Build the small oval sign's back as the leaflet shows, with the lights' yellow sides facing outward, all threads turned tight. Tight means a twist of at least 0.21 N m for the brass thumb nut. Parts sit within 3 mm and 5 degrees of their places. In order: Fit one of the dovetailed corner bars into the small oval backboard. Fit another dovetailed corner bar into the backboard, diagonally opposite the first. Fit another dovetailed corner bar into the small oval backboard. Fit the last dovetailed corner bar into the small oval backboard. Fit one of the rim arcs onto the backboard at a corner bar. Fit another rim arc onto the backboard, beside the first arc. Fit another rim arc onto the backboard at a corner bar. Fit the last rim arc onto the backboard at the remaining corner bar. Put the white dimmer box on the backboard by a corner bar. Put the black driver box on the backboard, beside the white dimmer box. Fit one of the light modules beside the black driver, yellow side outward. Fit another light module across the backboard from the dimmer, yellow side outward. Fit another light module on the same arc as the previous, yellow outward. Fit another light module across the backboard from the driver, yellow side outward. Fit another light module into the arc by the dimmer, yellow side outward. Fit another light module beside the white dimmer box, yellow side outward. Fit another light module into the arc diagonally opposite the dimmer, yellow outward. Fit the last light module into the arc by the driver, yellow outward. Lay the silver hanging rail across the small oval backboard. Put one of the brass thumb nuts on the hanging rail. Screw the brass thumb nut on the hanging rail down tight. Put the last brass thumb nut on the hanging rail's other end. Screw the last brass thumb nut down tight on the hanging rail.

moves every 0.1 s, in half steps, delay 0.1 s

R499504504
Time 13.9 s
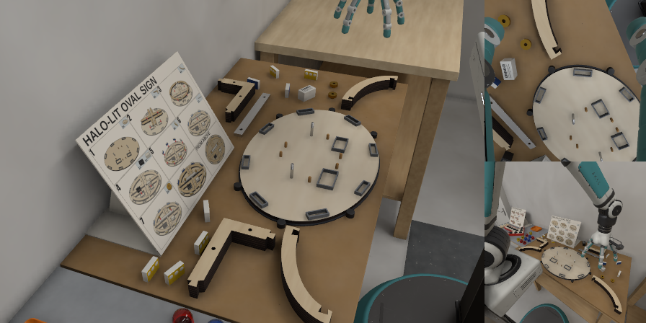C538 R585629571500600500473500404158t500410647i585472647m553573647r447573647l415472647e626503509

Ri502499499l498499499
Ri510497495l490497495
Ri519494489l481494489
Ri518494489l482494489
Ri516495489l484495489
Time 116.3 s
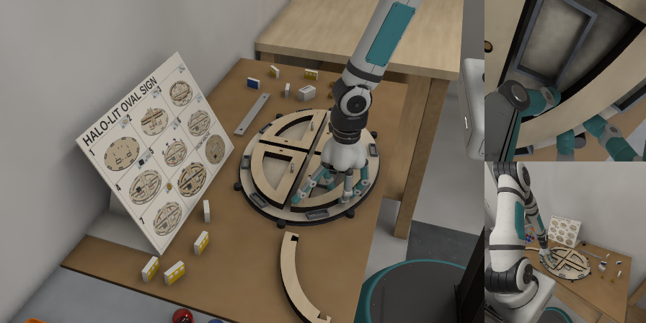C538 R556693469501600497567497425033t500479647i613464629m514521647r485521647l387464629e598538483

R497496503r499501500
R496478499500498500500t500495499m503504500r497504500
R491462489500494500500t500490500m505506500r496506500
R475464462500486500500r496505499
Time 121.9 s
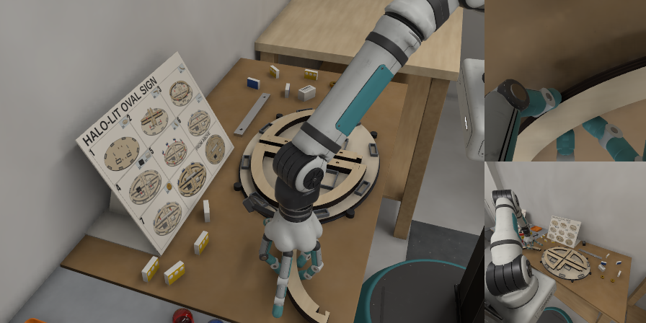C538 R523687410499600500600501497030t500480646i613464629m514521646r486520646l387464629e589558456

R527434566498550499500
R539456587498558499500
R544478596500562497500
R542492598501564498500
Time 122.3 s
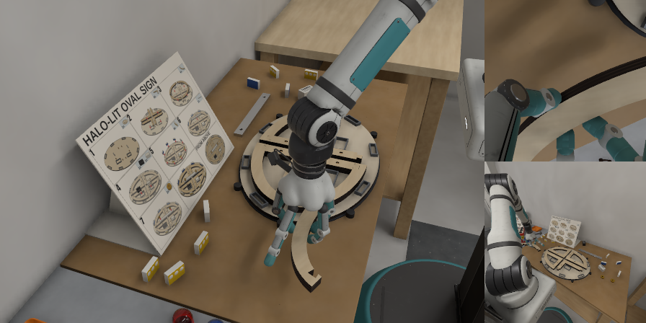C538 R531676427499600499590500457030t500480646i613464629m514521646r486520646l387464629e597544466

R542502595501568498500
R543502593498568499500
R542502592498570499500
R539502589501570498500
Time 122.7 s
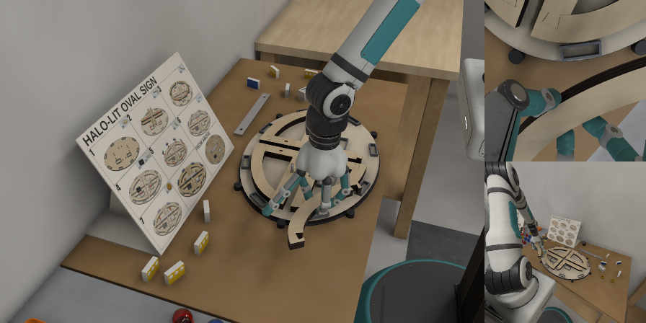C538 R541676447499600499557500418030t500480646i613464629m514521646r486520646l387464629e602536476

R539502587501570498500
R539502587500570500500
R540502588498572499500
R539502587498572499500
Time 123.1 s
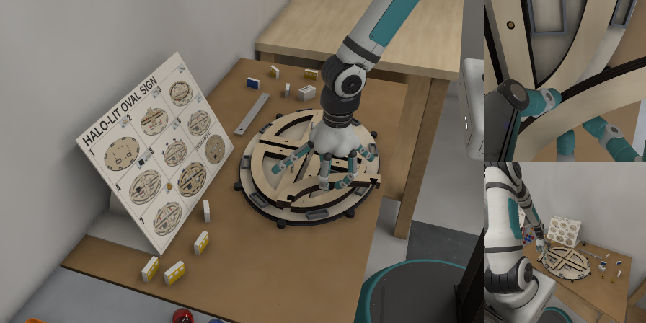C538 R550676465499600499507499400030t500480646i613464629m514521646r486520646l387464629e608531484

R539504587501570498500
R539504587501570498500
R539502589500570500500
R540502591500570500500
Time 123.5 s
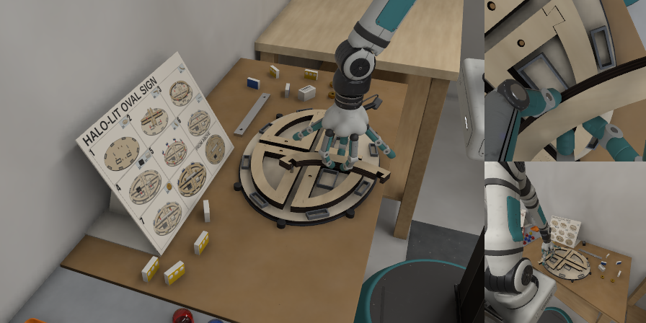C538 R558676483498600499455499411030t500480646i613464629m514521646r486520646l387464629e613528492

R542502592501568498500
R542502592500568497500
R542502595498566499500
R543504600500564500500
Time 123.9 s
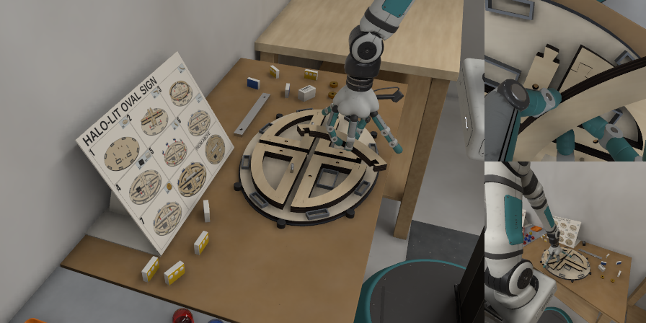C538 R568676503499600499417498444030t500480646i613464629m514521646r486520646l387464629e618526500

R536508602501560498500
R530514600501554498500
R526526586501542498500
R525536566501532498500
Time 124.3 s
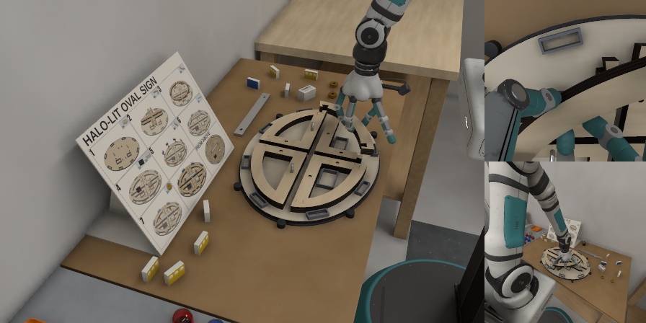C538 R576679523498600499402498481030t500480646i613464629m514521646r486520646l387464629e619527509

R523542538501522498500
R518540516501512498500
R512526505
hold
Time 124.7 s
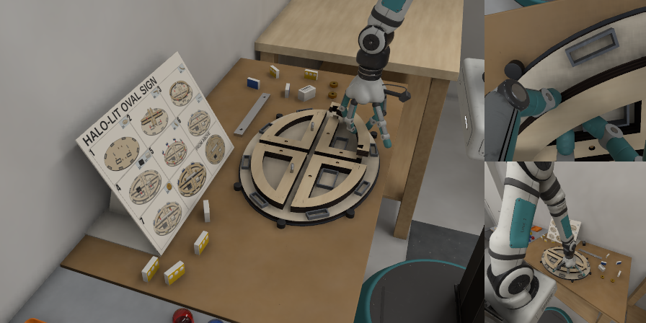C538 R580686527499600500400499492030t500480646i613464629m514521646r486520646l387464629e614530514

hold
R497502503500500500500
hold
R499506504500502500500
R500508503499502502500
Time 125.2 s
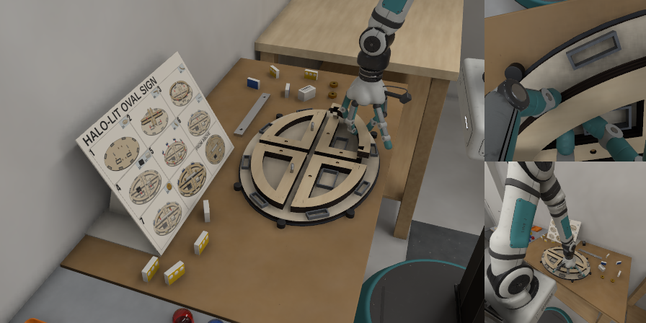C538 R580686527499600500400499493030t500480646i613464629m514521646r486520646l387464629e613530514

R500510503
R500512503
R497514503
R497512503
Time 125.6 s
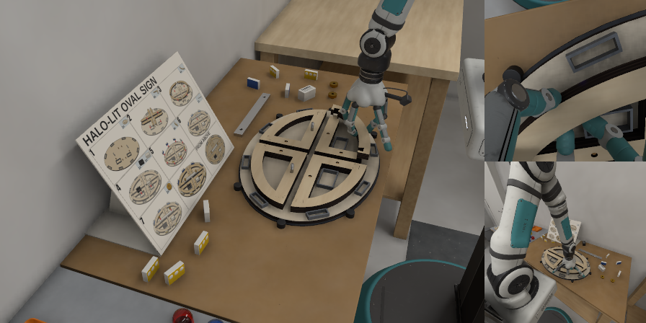C538 R580688527498600499400498493030t500480646i613464629m514521646r486520646l387464629e612531515

R499512504
R499514504
R499514504
R499512504
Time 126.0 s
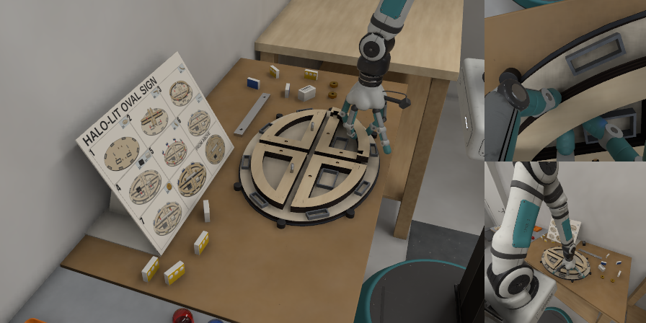C538 R580690527498600499400498493030t500480646i613464629m514520646r486520646l387464629e610532516

R500512503
R500514503
R500514503
R499512504
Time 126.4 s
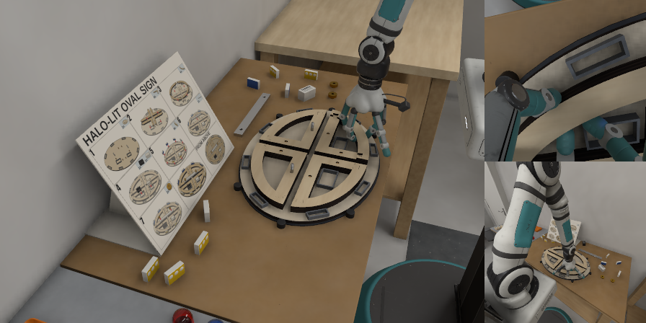C538 R580692527498600500400498493030t500480646i613464629m514520646r486520646l387464629e608534517

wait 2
Rt500501500m500499500r500499500
Rr500499500
Rt500500499m500499500r500499500
Rt500500499m500500499r500500499
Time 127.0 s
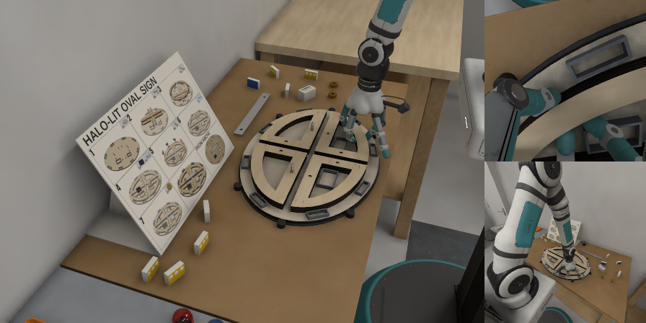C538 R580693527498600500400498493033t500478646i613464629m515521647r485521647l387464629e607534517

Rt500500499r499500499
R499498504t500499500m501501500r499501500
R493476508500502500500t500497500m502503500r498502500
R487456518500506500500t500491500m505505500r496505500
R479456545500516500500t500491500m504504500
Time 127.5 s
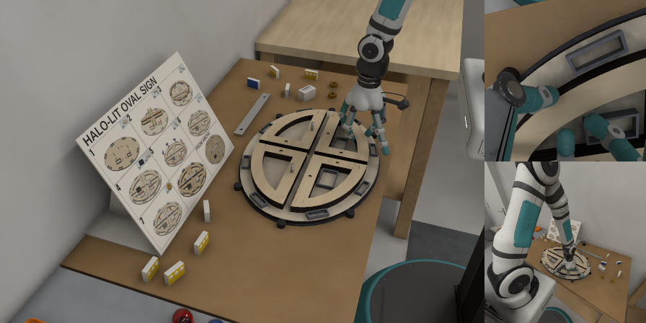C538 R579687528498600500400498495039t500475646i613464629m516524646r483523646l387464629e612531516

R471466576500526500500t500494500m502502500r498502500
R460480598502536501500m500499500
R452494607502544501500m500499500
R450502610502550501500
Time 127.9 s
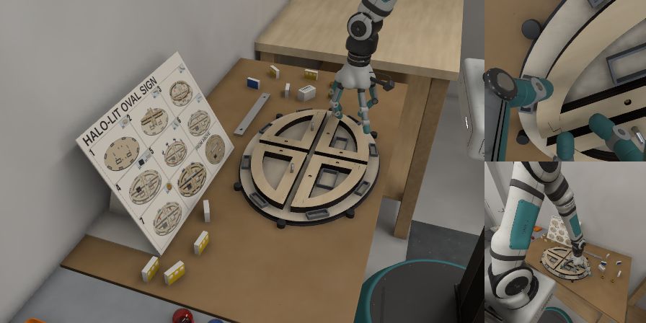C538 R571682547497600501402497521047t500469646i613464629m518525646r481526646l387464629e613532522

R450504610503552503500
R450502610503552503500
R451502608503552503500
R453504603503546503500
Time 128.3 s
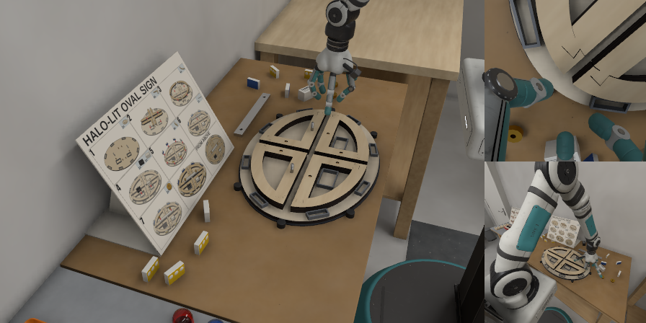C538 R561682570496600503418495557047t500469646i613464629m519525646r481526646l387464629e608540532

R456506597503538503500
R462510584502530504500
R469514569502522504500
R477518551502514501500
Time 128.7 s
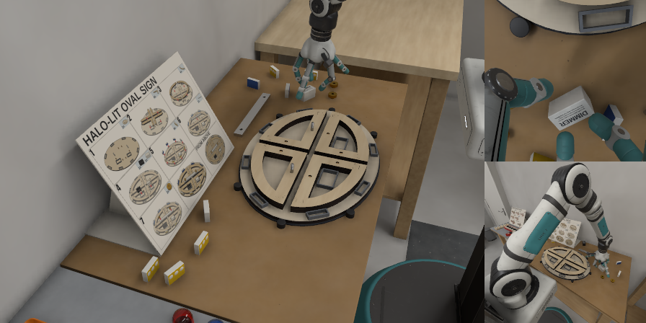C538 R553683588495600505433493574047t500469646i613464629m519525646r481526646l387464629e605548540

R484522534500508500500
R490516518
hold
R499504504
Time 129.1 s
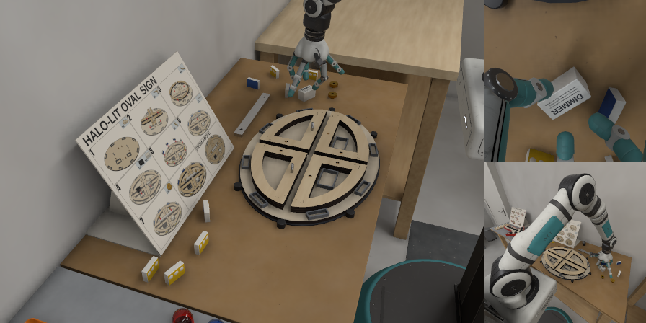C538 R551685592495600505436493577047t500469646i613464629m519525646r481526646l387464629e603551543

hold
hold
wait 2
R497506503
hold
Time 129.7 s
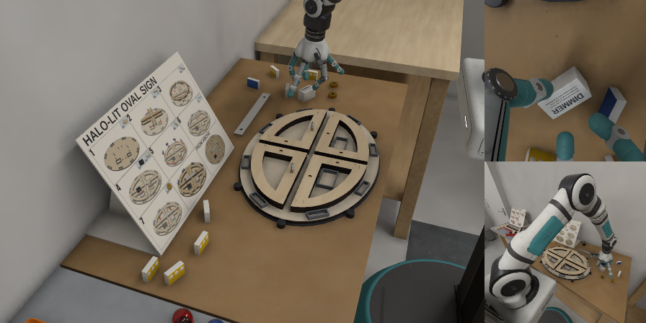C538 R551686592495600506436493576047t500469646i613464629m519525646r481526646l387464629e603551543

hold
hold
R497512503500502500500
R497522503
R497528503
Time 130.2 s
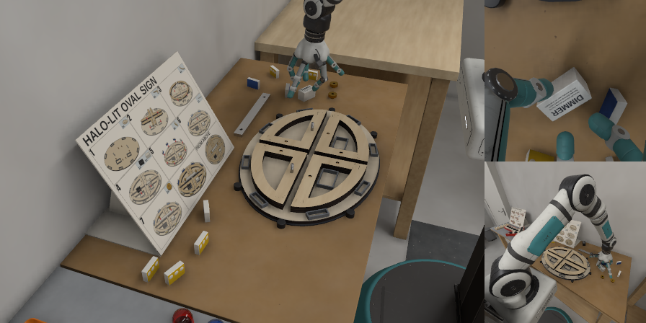C538 R551688592495600506437493577047t500469646i613464629m519525646r481526646l387464629e602553544

R497526503
R497522503
R497518503
hold
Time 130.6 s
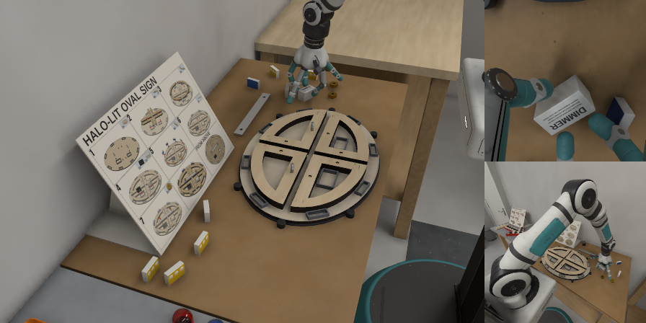C538 R551692592495600506437492577047t500469646i613464629m519525646r481526646l387464629e601555545

hold
hold
hold
Rt500513500m495494500r505493500
hold
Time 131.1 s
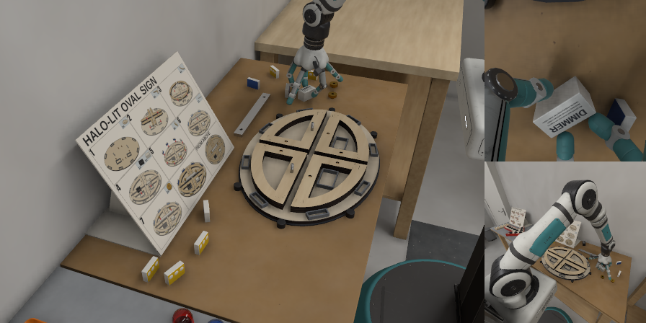C538 R551692592495600506437492577044t500471646i613464629m518524646r482525647l387464629e601555545

Rm495494500
Rt500504500
Rt500505500m497495500r504495500
Rt500507499m496493499r505493499
Rt500509497m494491498r506491498
